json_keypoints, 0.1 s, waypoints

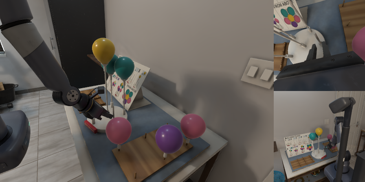R 496 -59 956, 70 13 -71, 18 -98 0, 22. Base. Camera 321 -548 1340, 50 74 -45, 84 -54 5
{"arm": {"points": [412.1, -74.8, 1040.9, 491.8, -38.7, 956.2, 499.4, -80.0, 956.1]}, "base": [0.0, 0.0, 0.000]}

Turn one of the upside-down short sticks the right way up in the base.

{"arm": {"points": [429.2, -72.7, 1024.4, 509.0, -36.4, 939.9, 516.6, -77.8, 939.8]}, "base": [-0.1, -0.1, 0.000]}
